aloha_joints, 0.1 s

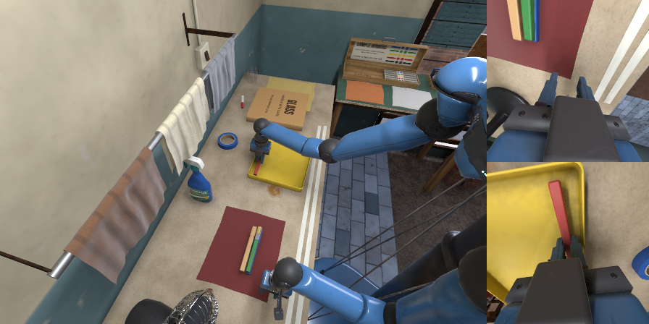R joints 21 36 55 0 -91 -109, 602 -418 870, 0 0 -100, 100 -3 0, 15. L joints -5 -4 115 -1 -101 -87, 438 186 897, 17 0 -99, -98 3 -17, 40. Torso joints 736. Base. Camera 449 448 1845, 18 -64 -75, -97 -26 -1
[-0.091, -0.072, 2.015, -0.015, -1.770, -1.511, 0.43, 0.369, 0.626, 0.953, -0.001, -1.582, -1.910, 0.16, 0.736, 0.000, 0.000, 0.000]

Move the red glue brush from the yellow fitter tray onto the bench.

[-0.091, -0.072, 2.015, -0.015, -1.770, -1.511, 0.43, 0.368, 0.619, 1.009, -0.001, -1.631, -1.909, 0.00, 0.736, 0.000, 0.000, 0.000]
